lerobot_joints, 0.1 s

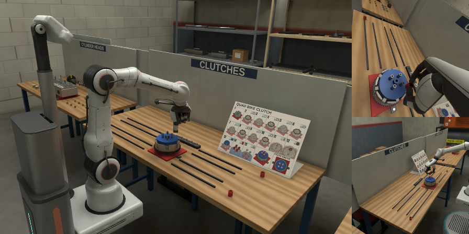R joints 1 -3 114 21 56 -82, 554 103 135, -1 -1 -100, 69 73 -1, 4, tips 25 48 154, 26 83 157, 9 64 89, -14 61 80, -31 60 72. Torso joints 389. Base. Camera -380 -932 755, 62 69 -36, 75 -66 2
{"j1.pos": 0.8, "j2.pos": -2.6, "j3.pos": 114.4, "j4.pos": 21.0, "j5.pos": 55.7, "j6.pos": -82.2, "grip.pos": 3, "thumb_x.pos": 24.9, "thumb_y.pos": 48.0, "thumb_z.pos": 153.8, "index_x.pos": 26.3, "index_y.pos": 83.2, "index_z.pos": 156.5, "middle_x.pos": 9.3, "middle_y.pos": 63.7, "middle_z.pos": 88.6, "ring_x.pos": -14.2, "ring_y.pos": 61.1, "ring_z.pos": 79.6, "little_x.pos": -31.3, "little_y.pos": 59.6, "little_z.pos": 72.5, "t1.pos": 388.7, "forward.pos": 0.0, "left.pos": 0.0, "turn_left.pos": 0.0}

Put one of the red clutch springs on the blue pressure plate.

{"j1.pos": -0.9, "j2.pos": -2.4, "j3.pos": 115.0, "j4.pos": 22.7, "j5.pos": 55.5, "j6.pos": -83.4, "grip.pos": 0, "thumb_x.pos": 25.9, "thumb_y.pos": 57.7, "thumb_z.pos": 149.9, "index_x.pos": 27.7, "index_y.pos": 73.8, "index_z.pos": 152.1, "middle_x.pos": 9.3, "middle_y.pos": 63.1, "middle_z.pos": 88.9, "ring_x.pos": -14.4, "ring_y.pos": 61.5, "ring_z.pos": 79.3, "little_x.pos": -30.3, "little_y.pos": 58.9, "little_z.pos": 72.6, "t1.pos": 388.7, "forward.pos": 0.0, "left.pos": 0.2, "turn_left.pos": 0.0}
